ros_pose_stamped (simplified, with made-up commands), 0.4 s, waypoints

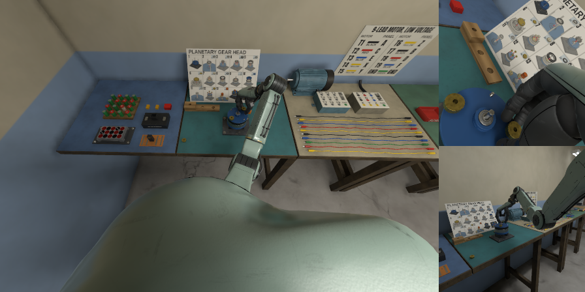R 628 -349 1005, 1 -1 -100, 97 25 0, 26, tips 20 35 149, 31 77 150, 8 84 151, -13 48 80. Base. Camera 95 -24 1652, 48 -17 -86, -33 -94 0
pose: {position: {x: 0.6278, y: -0.3493, z: 1.0055}, orientation: {x: 0.614, y: 0.790, z: -0.001, w: 0.004}}
gripper: {position: 0.0264}
thumb: {thumb_x: 0.0197, thumb_y: 0.0348, thumb_z: 0.1487}
index: {index_x: 0.0307, index_y: 0.0772, index_z: 0.1501}
middle: {middle_x: 0.0080, middle_y: 0.0835, middle_z: 0.1512}
ring: {ring_x: -0.0135, ring_y: 0.0480, ring_z: 0.0800}
base: {forward: 0.0000, left: 0.0000, turn_left: 0.000}

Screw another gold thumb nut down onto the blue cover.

pose: {position: {x: 0.6532, y: -0.3774, z: 1.0043}, orientation: {x: 0.613, y: 0.790, z: -0.001, w: 0.000}}
gripper: {position: 0.0232}
thumb: {thumb_x: 0.0194, thumb_y: 0.0350, thumb_z: 0.1487}
index: {index_x: 0.0309, index_y: 0.0768, index_z: 0.1502}
middle: {middle_x: 0.0081, middle_y: 0.0772, middle_z: 0.1494}
ring: {ring_x: -0.0135, ring_y: 0.0484, ring_z: 0.0795}
base: {forward: 0.0001, left: 0.0000, turn_left: 0.000}
